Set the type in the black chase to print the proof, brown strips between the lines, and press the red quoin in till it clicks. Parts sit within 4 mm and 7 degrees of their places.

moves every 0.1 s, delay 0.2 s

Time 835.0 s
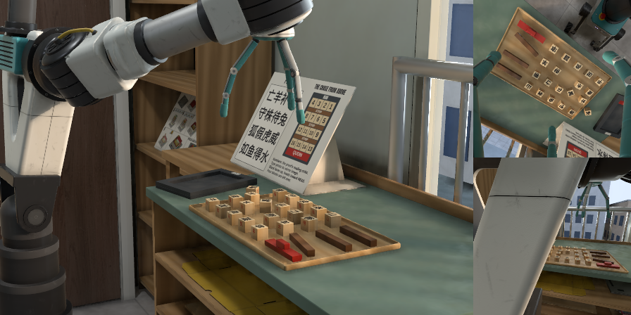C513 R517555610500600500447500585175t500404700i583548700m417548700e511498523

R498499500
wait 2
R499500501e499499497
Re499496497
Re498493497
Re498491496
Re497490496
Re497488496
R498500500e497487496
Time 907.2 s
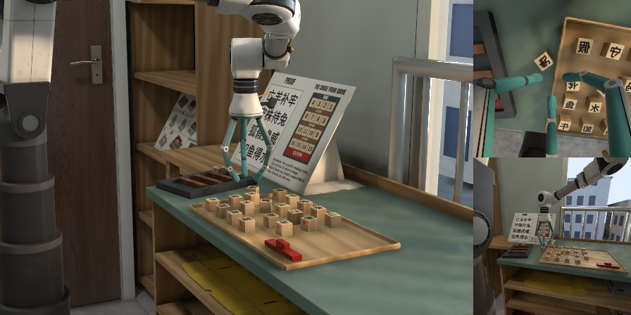C513 R505605674500600500519500402038t500475699i522513700m477512700e513497594

R504504484500477500500
hold
R499500498
hold
hold
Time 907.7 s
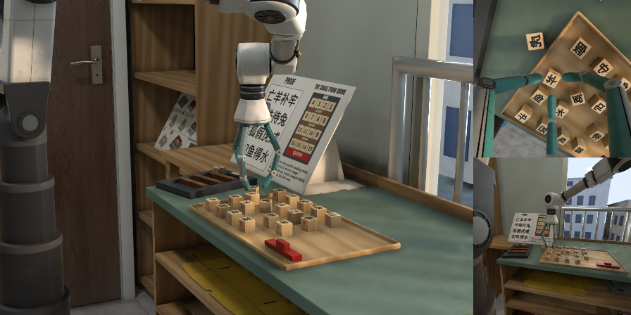C513 R508607665500600500559500419038t500475699i522513700m477512700e514496585

hold
R499509501500499500500
R499517501t500502501i497499500m504499500
R498519501t500504501i495498500m505498500
R499513501i495498500m505497500
R498506501t500506500i495497500m505497500
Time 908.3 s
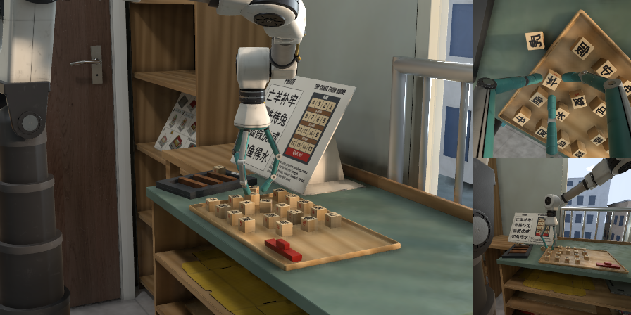C513 R508610665500600500559500420036t500476700i521512700m479512700e514497585

Rt500506500i500499500m501499500
Rt500506499
R499500500t500503499i495498499m505498499
Rt500503499i493497498m507497498
Rt500502499m507496498
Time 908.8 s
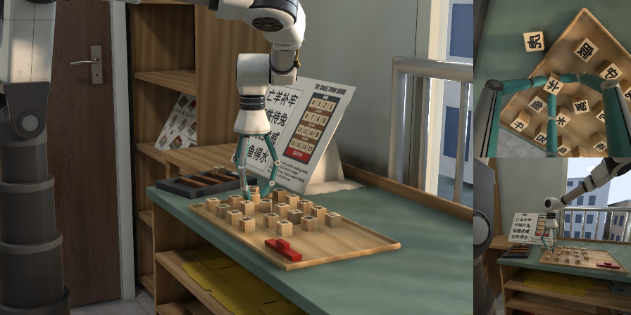C513 R508613665500600500560500420026t500484700i519510700m482510700e513500586

hold
Rm506497498
R499495500
R499488500m506498498
R499479500
R498472500
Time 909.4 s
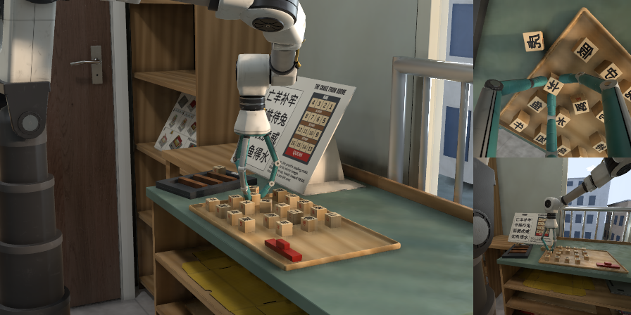C513 R508613665500600500560500420024t500484699i518509700m483509700e513500586

R497471505500506500500
R496477513500518500500
R492485523499534500500
R490490534499549500500
R487493541500560500500e495502538
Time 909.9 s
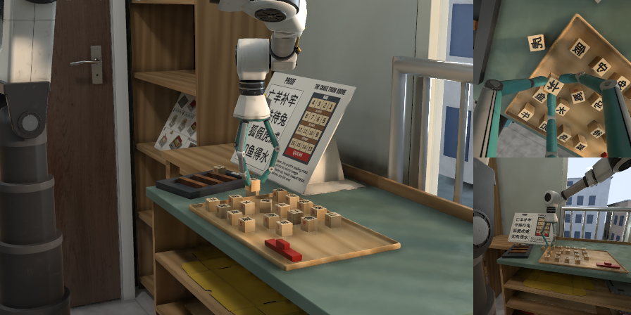C513 R508604666500600500554500416024t500484699i518509700m483509700e514495585

R487494545500566500500i495497498
R486495546500568499500
R486496546500568499500
R486497545500568499500
R486498545501568499500
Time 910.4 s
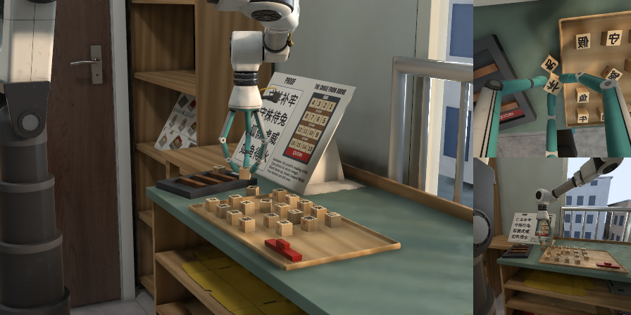C513 R503601682499600500475499403024t500484699i518509699m483509700e512496600

R487498545501569499500
R487499545501569499500
R487500545501569500500e481506541
R486501545501568500500
R486502544501566500500
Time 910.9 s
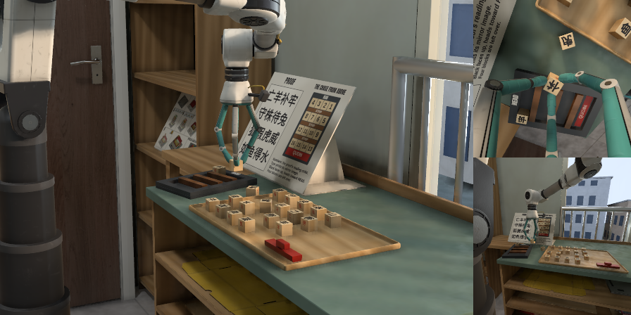C513 R498600701500600500406500467024t500484699i518509699m483509700e506499617

R487503542501563500500
R489504536501556499500
R491505529501545499500
R493504520500531499500
R496502511500517500500
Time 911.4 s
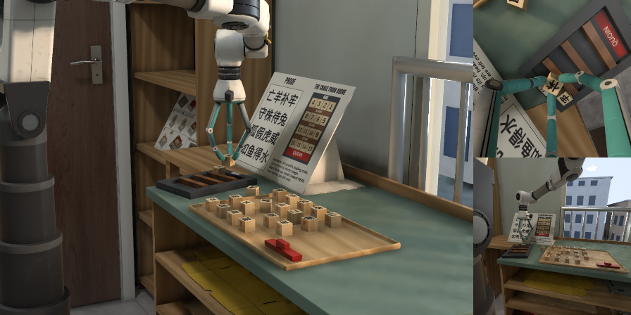C513 R493602719500600501417499556024t500484699i518509699m483509700e496502634

hold
hold
hold
R498509500
R498519500500501499500
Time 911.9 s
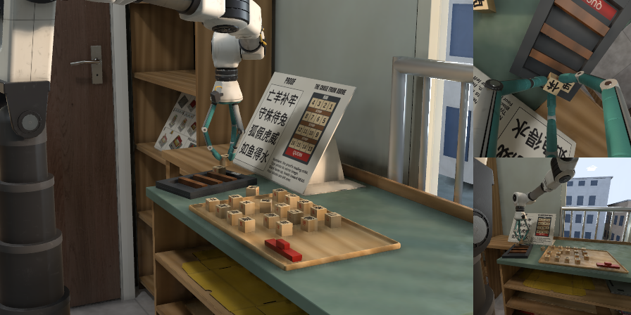C513 R492603724500600500436500576024t500484699i518509699m483509700e492503638

R497524500t500503499i494499499m505497499
R498520501
R497513502
R497507502500500500500t500502500i496498499m504498499
R497504502t500501500i499499500m502500500
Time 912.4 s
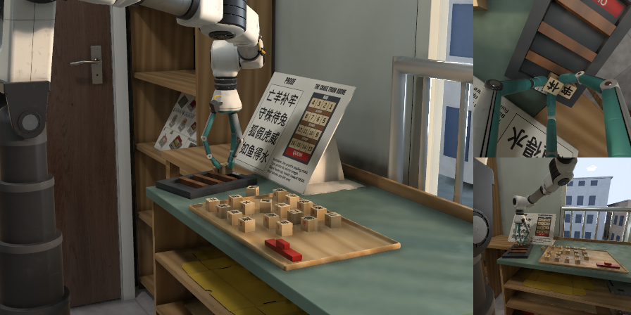C513 R492610724500600500436500577024t500485699i518509699m482508700e490507640

Rt500499500i501500500m500501500
Rt500498500i501501500m499501500
Rt500497500i502501500m498501500
R498499500t500497500i502501500m498501500
Rt500496500i503502500m497502500
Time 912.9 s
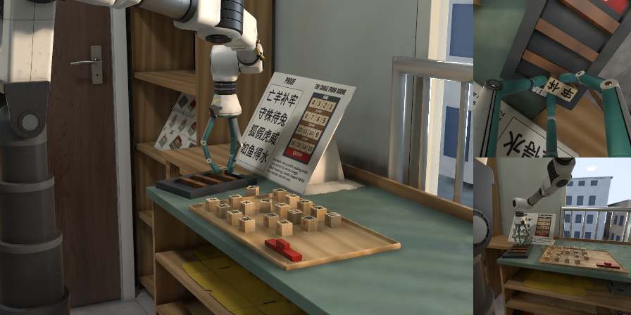C513 R491612725500600500436500577026t500484699i519510700m481509700e489509641

Rt500495500i501501499m498502499
Rm499502499
Ri499500500
Rm501500500
R499493500
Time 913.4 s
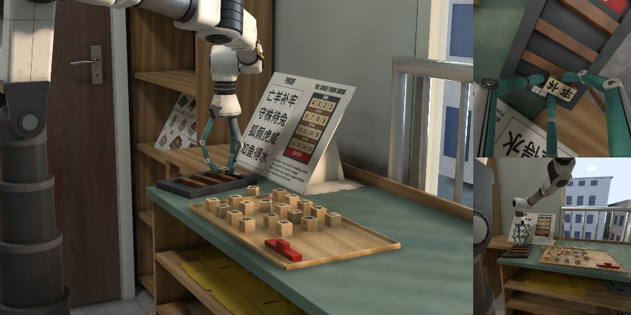C513 R491612725500600500436500577035t500477699i521511699m479511700e489509641

R499482500
R501476492t500496500i503502500m497502500
R504479479500501500500
R510486460500503500500
R515491442500504500500
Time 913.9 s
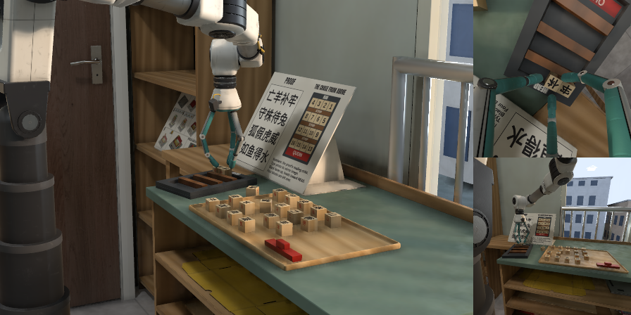C513 R492607724500600500436500577038t500475699i522512700m478512700e491506639

R519493430500505500500
R520495423500505501500
R520496421499505501500
R520497421499505501500e525486428
R520498422499505501500
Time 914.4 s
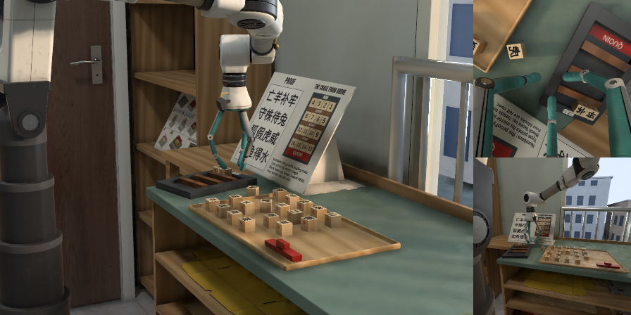C513 R499604698501600501441499581042t500473699i524513700m476513700e506500617

R520498422499505500500
R519499422499505500500
R519499422499505500500
R520500422499505501500
R520500422499505501500
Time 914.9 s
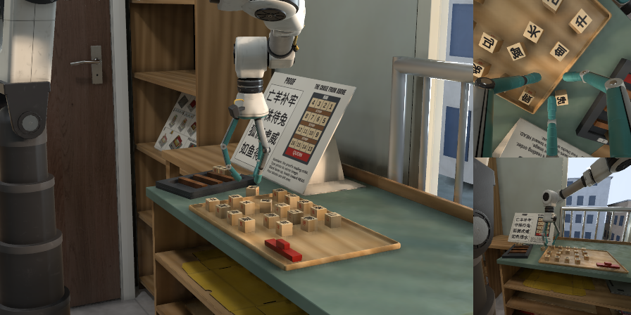C513 R508603666501600501447499585042t500473699i524513700m476513700e514495587

R520502422499505500500e489494427
R520502422499505500500e485492430
R519503424499505500500
R518504428499504500500
R515505437499504500500
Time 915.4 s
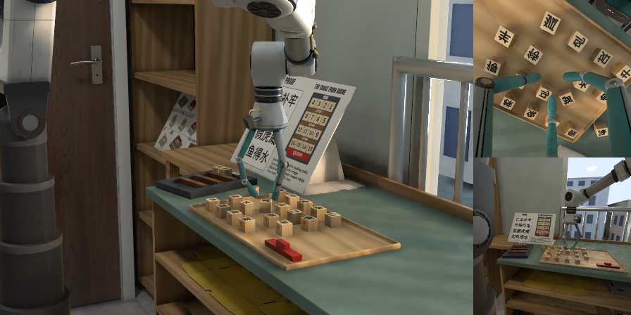C513 R517604633500600501453499588042t500473699i524513700m476513700e511492556

R512505449
R508504465499502500500
hold
R501500493
hold
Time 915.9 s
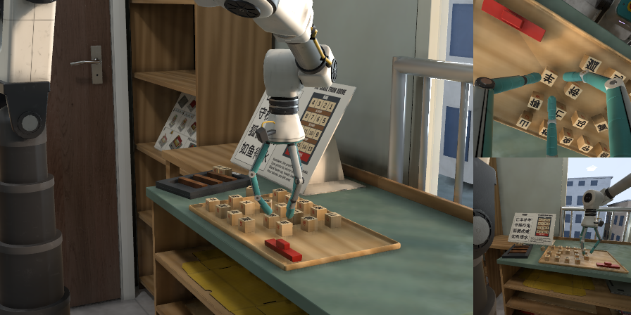C513 R523607610500600500457500590042t500473699i524513700m476513700e503492535

hold
hold
R499507501
R499515501t500502500i497499500m503499500
R499518501500501500500t500504500i495498500m504498500
R499514501m504498500
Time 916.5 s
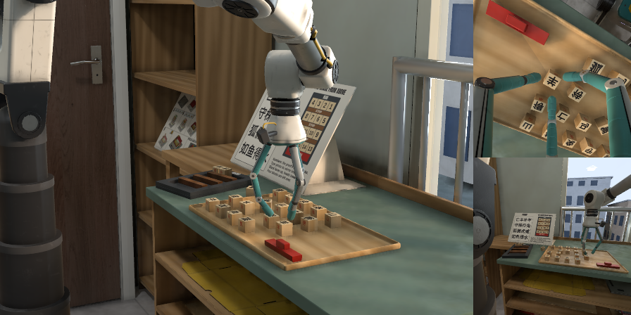C513 R523607609500600500457500590042t500473699i524513700m476513700e503492534

R499508500t500504500i495497500m504497500
Rt500504500i495497500m504497500
Rt500504500m504497500
Rt500504501i499500500m500501500
Rt500504501m500501500
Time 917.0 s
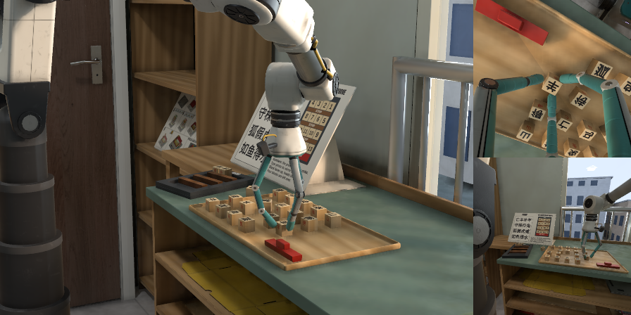C513 R524613609500600500458500591030t500479699i518510700m481510700e503494536

Rt500505500i500501499
Rt500502499
Rt500504498i494496498m506497498
hold
hold
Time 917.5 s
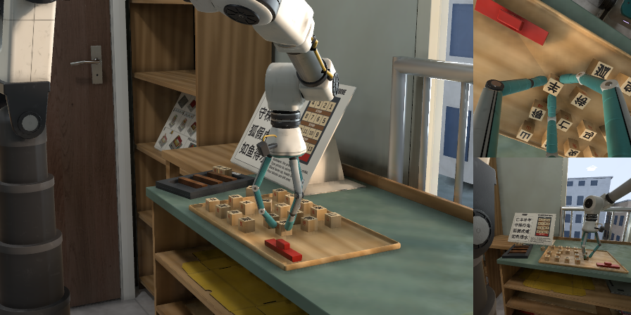C513 R524613609500600500458500591026t500484700i518510699m481511700e503494536

R498498501i495499499
Ri495500499
hold
hold
R499491501
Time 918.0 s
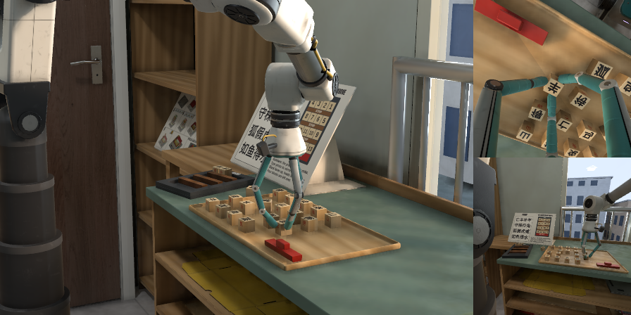C513 R523613609500600500458500591024t500485699i517509699m481510699e504494536

R499484500e498491494
R499474500i494500499
R498470502
R495474513500499500500
R491482528500497500500t500501500
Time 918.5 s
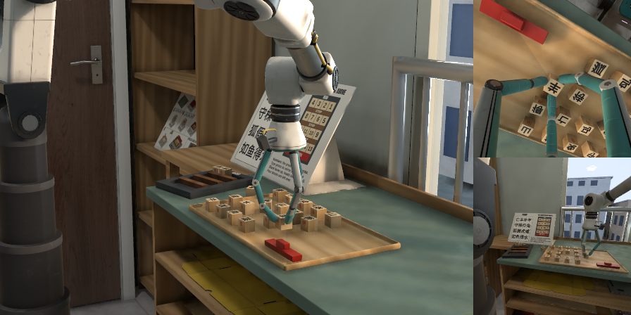C513 R524609609500600500458500591024t500486699i517509699m481510699e503492535

R487488548500496501500i495499499
R484492563500495501500
R481493571500495500500e522501559
R480495574501495500500
R480495575501495500500
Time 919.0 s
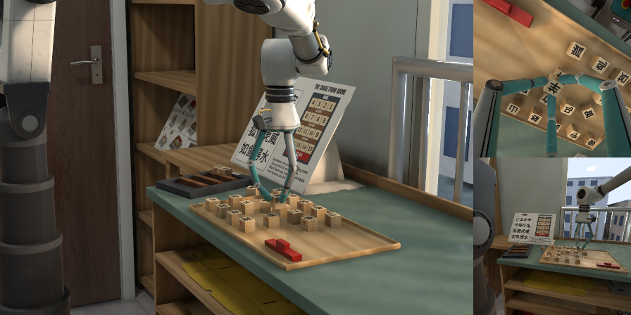C513 R520602622499600500455500589024t500486699i517509700m481510699e507491543

R480496575501494500500
R480497575501494500500
R480497574501494500500e504505567
R480498575501495500500
R480499574501494500500
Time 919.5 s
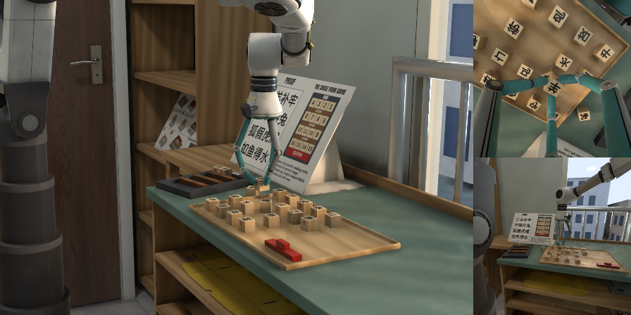C513 R513600653499600500448499585024t500486699i517509700m481510699e514492571

R480499575501494500500m506499499
R480500574501494500500i495498498
R480501574501495499500
R480501574501495499500
R480502571501495500500
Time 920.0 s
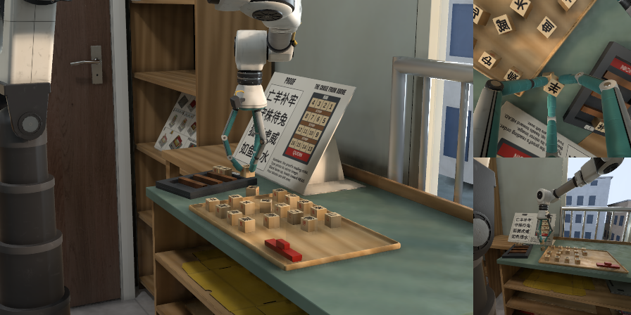C513 R505600684498600501441498581024t500486699i517509700m481510700e512496601

R482503566501495500500i494499499
R485504554501496500500m505498499
R488504541501497499500
R492503524
R496501511501499499500
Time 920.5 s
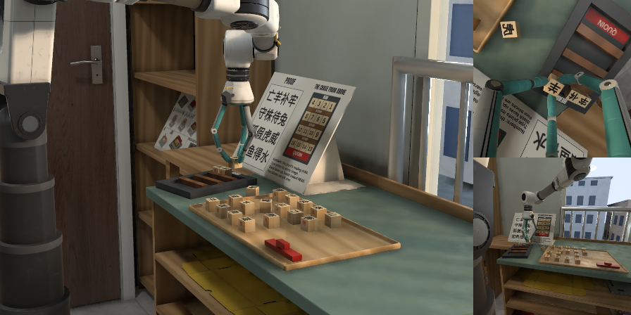C513 R498602713498600501435498576024t500486699i517509699m481510700e501501627

Ri495499499
Rm506498498
R499499500501500500500
hold
hold
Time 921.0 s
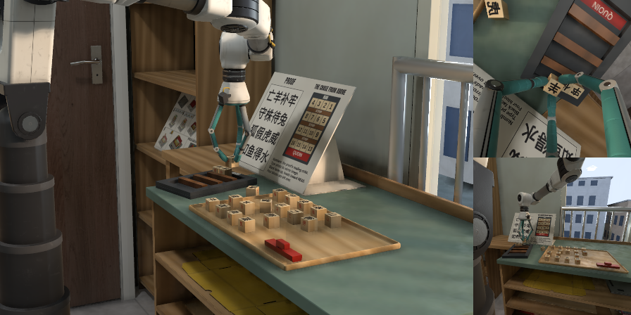C513 R496603719498600501434498575024t500486699i516509700m481510700e497503633

R499509500500498500500
R499518500500497500500
R499523500
R499520501
R497513501
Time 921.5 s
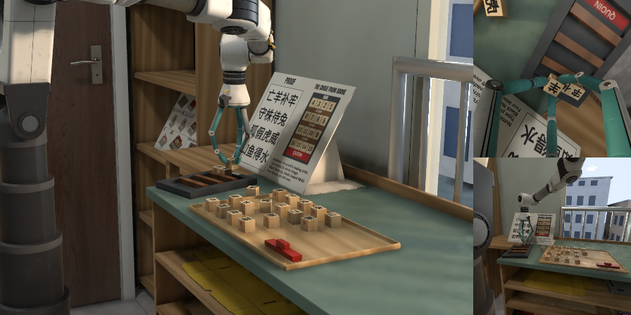C513 R496605719498600502433497574024t500486699i517509700m481510700e497505633

R496508502i496499499m504499499
Rt500501500i499500500m501500500
R498502502t500499500i501500500m499500500
Rt500498500i501501500m499501500
Rt500497500i502501500m498501500
